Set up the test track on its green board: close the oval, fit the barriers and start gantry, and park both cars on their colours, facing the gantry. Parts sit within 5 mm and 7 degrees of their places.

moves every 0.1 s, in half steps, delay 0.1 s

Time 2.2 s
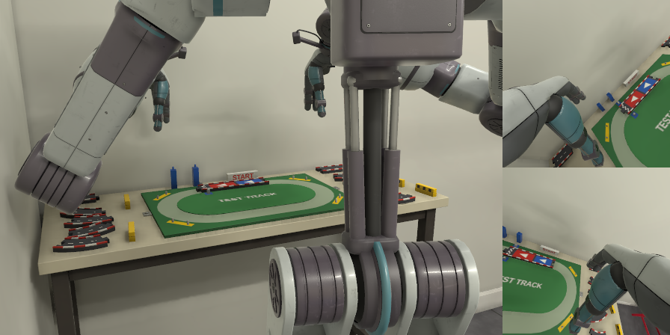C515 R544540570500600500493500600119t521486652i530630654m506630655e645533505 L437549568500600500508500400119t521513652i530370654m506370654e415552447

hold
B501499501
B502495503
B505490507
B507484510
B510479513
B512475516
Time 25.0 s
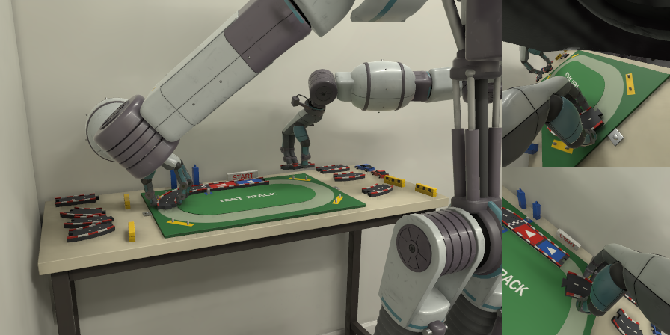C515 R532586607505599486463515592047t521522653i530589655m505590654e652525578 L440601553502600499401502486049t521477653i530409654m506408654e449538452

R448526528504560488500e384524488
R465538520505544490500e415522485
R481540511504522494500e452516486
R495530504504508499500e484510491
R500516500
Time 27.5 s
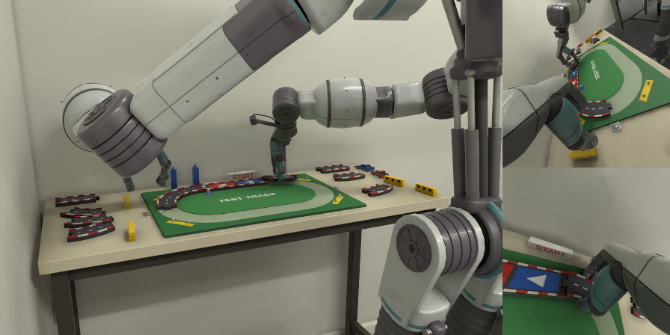C515 R522598612503600493500507600047t520522653i530589654m505590654e635533573 L422589554502600502423503436066t521485653i530399655m506399655e446534440

R502506495507502502500 L409492502506420500500
R500506496504502499500 L410494499506420500500
L410496499506422500500
L412504499506424498500
L423518501506432498500
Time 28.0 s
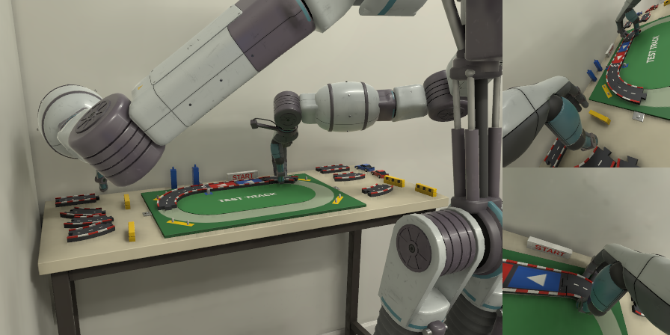C515 R522599612503600497501503600047t520522653i530589654m505590654e635533573 L400587554501600507480507402066t521485653i530399655m506399655e447535430

L439532502504444499500
L464542501503466501500
L483538500
L496526500
L500510500501500502500
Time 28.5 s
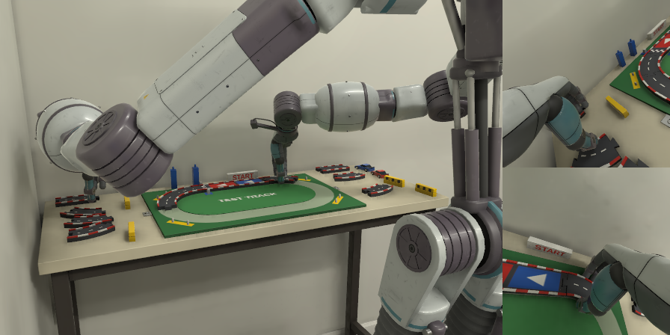C515 R522599612503600497501503600047t520522653i530589654m505590654e635533573 L391595555500600509507509401066t521485653i530399655m506399655e450539429

hold
hold
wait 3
Rt501507499i500496499m500497499 L498512501
R502502499t500499500i500499500m500499500 L496522500
Ri500501500m500501500 L497526499
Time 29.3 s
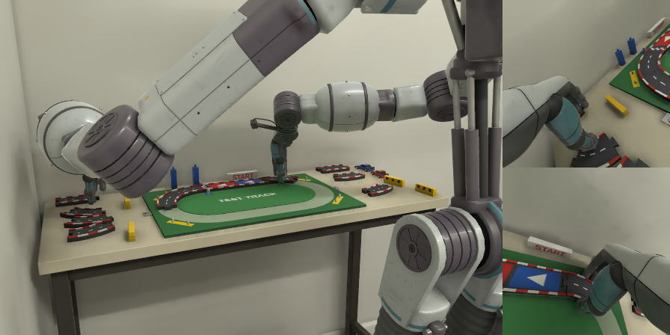C515 R522599612503600497501503600048t521521653i530589654m505590654e635533573 L391596554499600509507509401066t521485653i530399655m506399655e451540430

R500500500 L497520503501500502500
Rt499500500i500502500m500502500 L500512517
R500498500t500499500i500502500m500502500 L500504534
R501484502t500495500i500506500m500505500 L499504548
R505466502t500499500i500503500m500503500e507482514 L497504550
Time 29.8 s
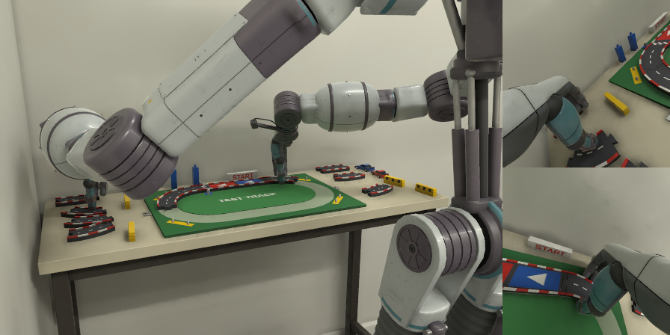C515 R522599611503600497501503600053t520519653i530592654m505592655e635533573 L391600558499600509507509401067t521486653i530399655m506399655e451541436

R526450507500494500500t501498500i500505500m500505500 L497504548
R554446514500490500500t501496500i500506500m500506500 L498502541
R584458520501486502500t501497500 L501490525t500498500
R601476524501484502500e619474509 L502478506500500500500
R612490526501482502500e627470502 L500472477496500501500
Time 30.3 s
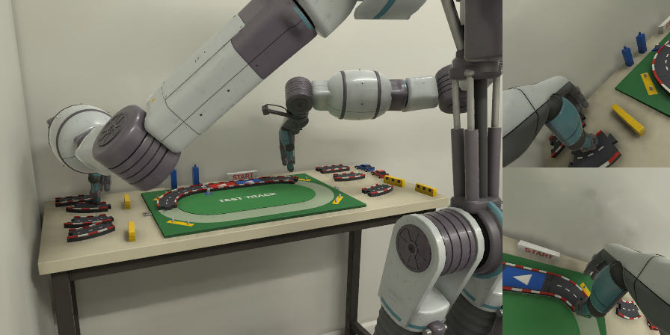C515 R534588614502600498494502600066t521514653i530600654m505600655e654527577 L390599568499600509507509401066t521485653i530399655m506399655e451540443

R612490526501482502500e628466495 L501476452494500500500
R612494524501480502500e625466487 L503488439491500499500
R609496523503480503500e622464482 L503498439490500497500
R608500526503482503500e618462477 L503506456491500499500
R603506525501484502500e605462473 L501508474
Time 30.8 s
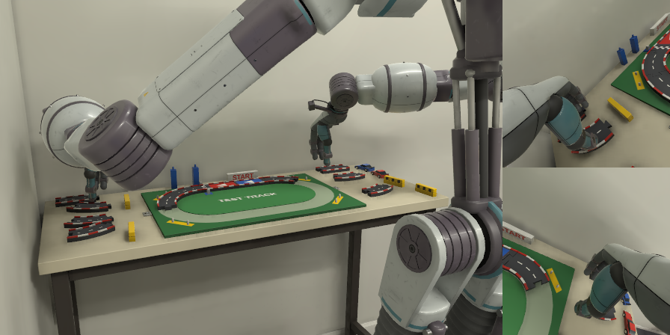C515 R562586621501600501477499597066t521515653i530601654m505601655e685518573 L391595556499600502507502400066t521485653i530399655m506399655e448537432

R588520523501486502500e584472473 L502508489
R566532516501488502500 L499504496497500499500
R537540508
R514536503 L498500501
R501522502
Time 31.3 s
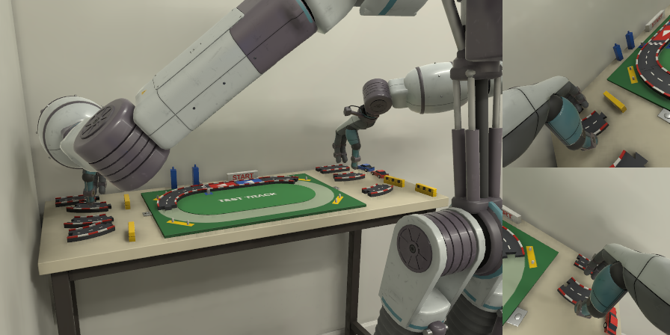C515 R579592625499600502467498594066t521515653i530601654m505601655e698515568 L391596553499600500507500400066t521485653i530399655m506399655e448537432

hold
R500500500
hold
hold
hold
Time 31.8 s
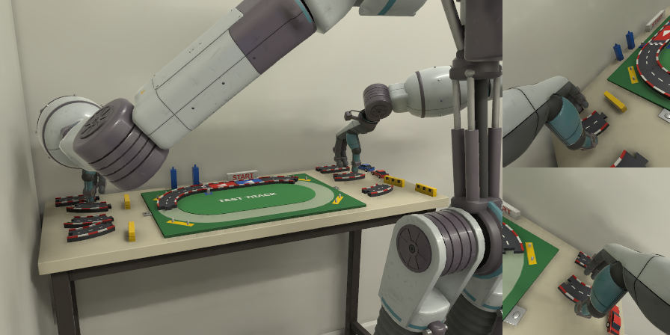C515 R579594625500600502468498595066t521515653i530601654m505601655e698516568 L391596553499600500507500400066t521485653i530399655m506399655e448537431

hold
R500516500 L502508499500494500500
R500530500 L503514497502488499500
R501540497 L503522497502484499500
R499534498t500503500i500498500m501498500 L501524497500486500500
R500524500t500507500i500495500m501495500 L502530499500492500500
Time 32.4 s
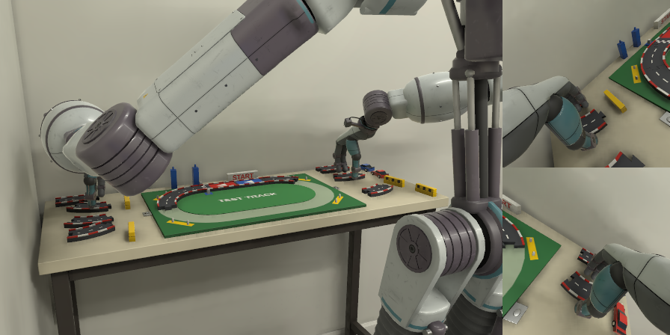C515 R579601625500600502468498595065t521515653i530600654m506600655e697519567 L391600553500600501516501401066t521485653i530399655m506399655e450539430

Rt500510500i500491500m500491500 L502530499t500499500i500502500m500502500
Rt500512500i500490500m500490500 L500522500t500495500i500505500m500505500
Rt500512500i500496500m500495500 Lt500492500i500508500m500508500
R501508502t500499500m500499500 Lt500489500i500510500m500510500
Rt501503499i500498500m500499499 Lt500488500i500505500m500505500
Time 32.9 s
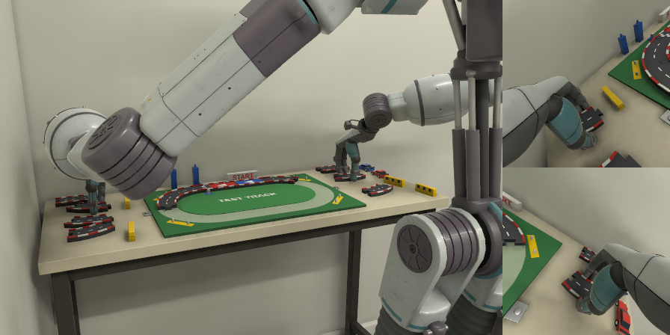C515 R579601625500600501468499595050t521521654i530592655m506592655e696519567 L391603552500600501517501401053t521481654i530407655m506407655e451540431

Rt501508498i500494499m500497499 L499508503t500490500i500505500m500505500
R501504502t501512498i500493499m500496499 Lt500498499i500502499m500501499
R501488502503498501500e506488504 Lt500494499i500505499m500503499
R496468501503494501500t501513498i500493499m500496499 L501504502t501490498i500507499m500504499
R485448493501474502500m500495499 L501490502t501488498
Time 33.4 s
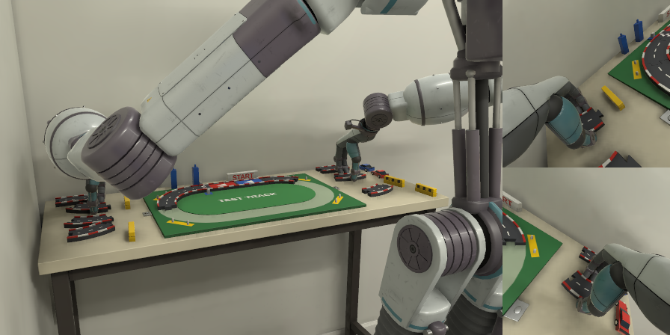C515 R579599625499600502466498594048t521522653i530591654m506591654e697517567 L391603553500600500517500401049t521480653i530411654m506409654e451540431

R470444481496452501500 L506472498503502501500t501486498i500507499m500505499
R462458474494436502500 L524452491502510499500i500508499
R458474469493428505500 L549444484503518497500m500506499
R458488467491426505500e490448529 L572458475502528495500
R458490469492426507500e479446536 L583472471504534492500
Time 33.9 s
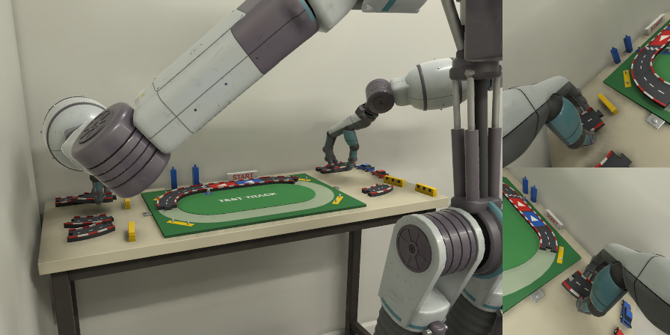C515 R570590618498600497423500564048t521522653i530591654m506591654e699506572 L400593550501600502506502400048t522478653i530411655m506410655e449537423

R460490474495432508500e472446538 L583484471504534492500
R463494475495438508500e465454537 L577492471504530492500
R464490477494440507500 L574492475504530492500
R466490478494442507500 L574490475504530492500
R466494477495440508500 L574492475504530492500
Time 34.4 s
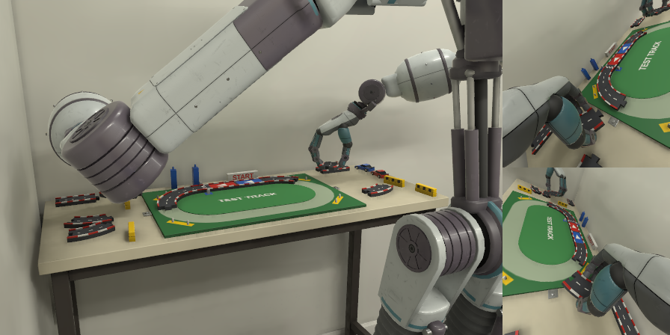C515 R560588612496600492401497514048t521522653i530591654m506591654e690497580 L420590543507600504479506402048t522479653i530411655m506410655e451536413

R462494474495436510500e453544505 L579490472504532492500
R457488471496430512500 L589488469506534493500
R456492467496426512500 L592492466506536493500
R454496468496426512500 L592498466506536493500
R457510471498432511500 L579512472506532493500
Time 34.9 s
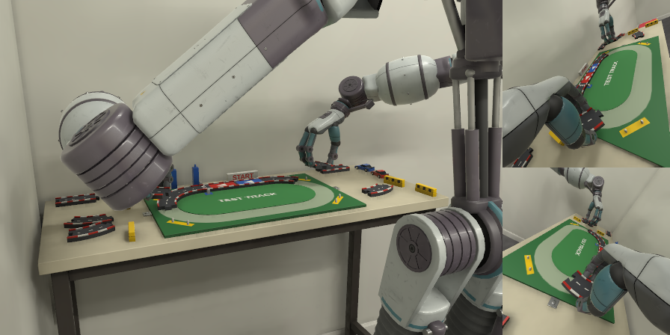C515 R550586604493599486411487455048t521522653i530591654m506591654e674508582 L442588536513599506453512413048t522479653i530411655m506410655e454536406

R463526475497442510500e412528510 L564528478506526493500
R478538482498462507500e434524506 L542536486502518495500
R489538493499482503500 L521536492
R499528498 L504522499
L502510499
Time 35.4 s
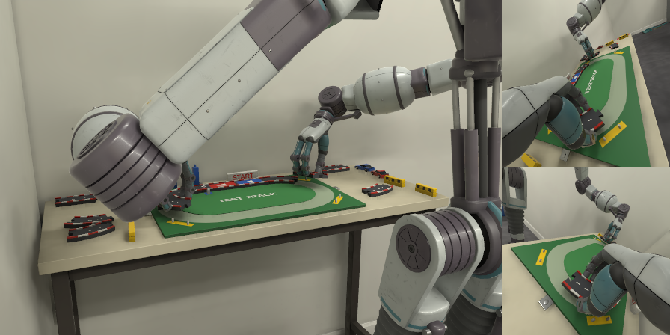C515 R545594600492598483429482432048t521522653i530591654m506591654e660514583 L451595532516598507442515420048t522479653i530411655m506410655e458540404

hold
R500500500
hold
Rt500511499
hold
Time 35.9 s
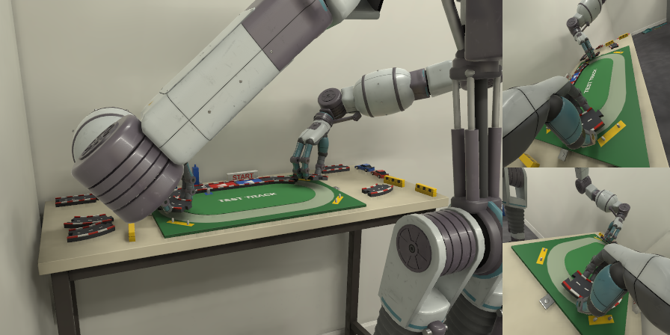C515 R545594600492598483429483432048t521522653i530591654m506591654e660514583 L451595532516598507442515420048t522479653i530411655m506410655e458540404

hold
R501506502500498500500 L499506498499502498500
R503510501500496500500 L497512499499504498500
R501514502498496501500 L497516499499504498500
R500512500 L500512500
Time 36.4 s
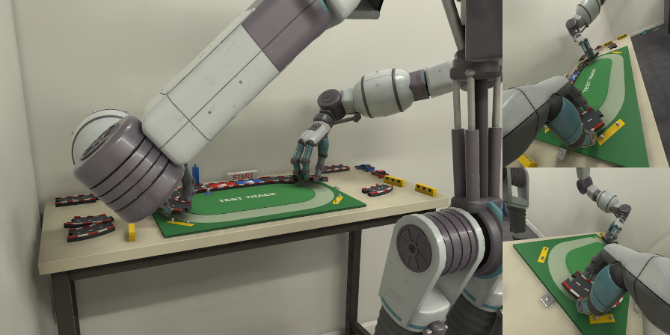C515 R545596601492598483430482431048t521522653i530590654m506591654e659515583 L451597532517598506440515421048t522479653i530411655m506410655e458540406

R499508503500498500500 L503508501
R500504506 L504502505500502500500
R499500509502498499500 L505500507501502502500
R500502506504500499500 L505502507499500503500
R499504503507500497500 L506504504498500505500
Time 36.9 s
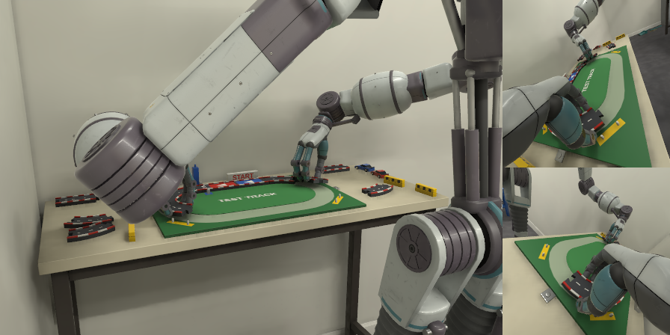C515 R545597602493598483431483430048t521522653i530590654m506591654e658515583 L452598533517598505440515422048t522479653i530411655m506410655e458541407

R500504500509500496500 L505504502497500510500
R499504498509500496500 L507506502495500510500
R500504496511502496500 L507508502495498510500
R498506494511502496500 L503508501496498512500
R497506493511502496500 L502508499496498512500
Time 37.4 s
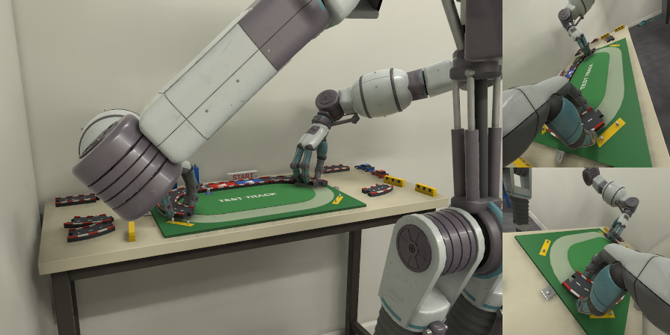C515 R545598602496600492430492429048t521522653i530590654m506591654e659513583 L453600533508600502439507421048t522479653i530411655m506410655e457540406

R495508493 L500506500
R496506495504500499500e499492503 L498506501500500504500
L497504499501500502500
hold
L500504500
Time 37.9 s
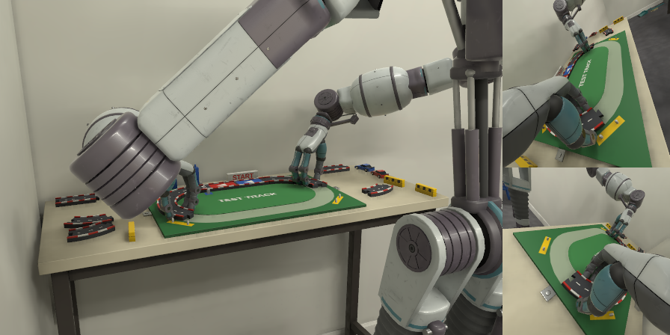C515 R545599601498600496430496429048t521522653i530590654m506590654e659512584 L453601533504600502439504421048t522479653i530411655m506410655e456539406

Lt499488498
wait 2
Rt500506499i500496499m500498499 L498502501t500494499i500504499m500503499
R500502500t501500500i500499500m500499500 Lt501500500i500499500m500500501
Rt500499500i500501500m500501500 Lt501500500m500499500
Ri500501500 Lt500501500i500499500
Rt500499500i500501500m500501500 Li500499500m500498500
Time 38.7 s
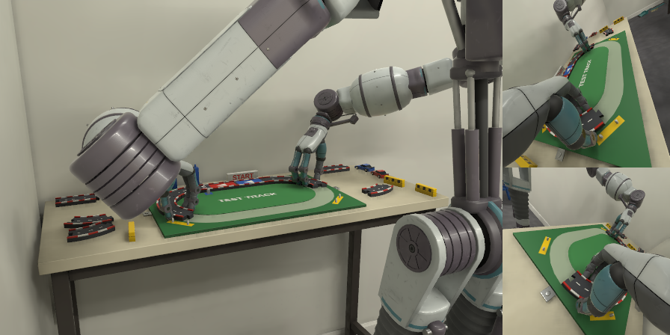C515 R544599601498600496430496429051t521521653i530592654m506592655e659512584 L453601533504600501439504420051t522481653i530409655m506409655e456539406

R501498502t500498500i500501500m500501500 L500498500t500501500i500499500m500498500
R501484502t500494500i500505500m500505500 L500482500t499505500i500495500m500494500
R504466500500504500500t500497500i500503500m500503500 L495464498500496500500t499502500i500496500
R521448494500522500500t500497500i500505500m500505500 L472448487500482500500t500503500i500494500m500494500e495480474
R546446485501542497500t501497500i500505500m500506500 L448448470498466501500t500504500i500493500m500494500e500476455
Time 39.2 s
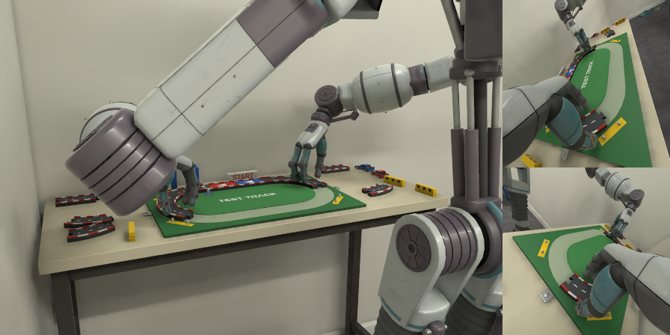C515 R546593601498600496426496433059t521517653i530596654m506597655e664509584 L450595533504600501443503418060t521484653i530404655m506403655e455537404

R567460479501558497500t501498500i500505500m500505500 L423460454498452501500t500503500m500496500e509478439
R576478476501568497500 L409476446498442501500t500501500i500497500e519484435
R576494476499572498500 L405492446496440501500t500499500e527494441
R571492480500570500500e614474455 L405492450497440503500e531502452
R569494479500568500500e608506440 L405496452497442503500
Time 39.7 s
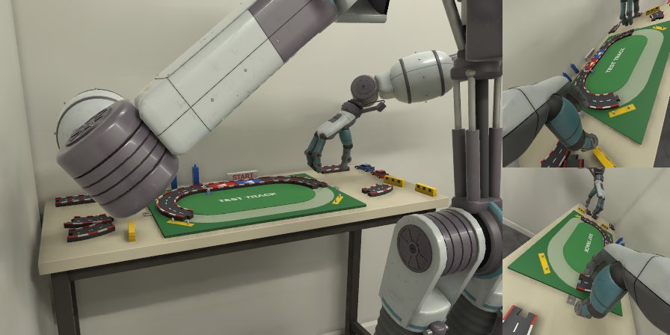C515 R563587596499600499401499484066t521515653i530601654m506601655e694500577 L428588521503600501487502401067t521486653i530399655m506399655e460533390

R572500475500566500500e602534425 L406500450499442503500
R573496477500568500500e592532425 L408498449500442504500
R571494480502568499500 L411498450500442504500
R571500478501568497500 L417512454497446503500
R571504480501570497500 L428526463497454503500
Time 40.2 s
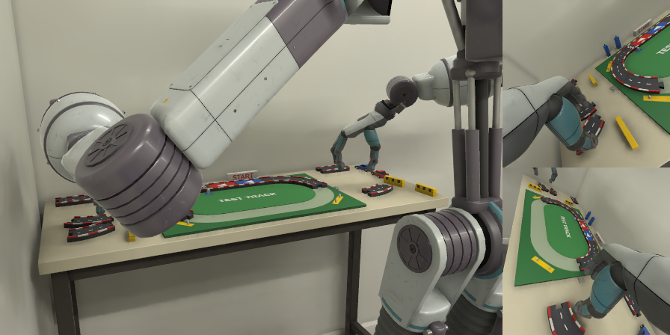C515 R582586590499600500409499542066t521515653i530601654m506601655e716506559 L406588508501600502536501407067t521486653i530399655m506399655e468538384

R568512483502568499500 L447538473499468503500
R560526484502558499500 L474542486499482503500
R543538488502542499500 L490534495
R521542494501522497500
R506536498
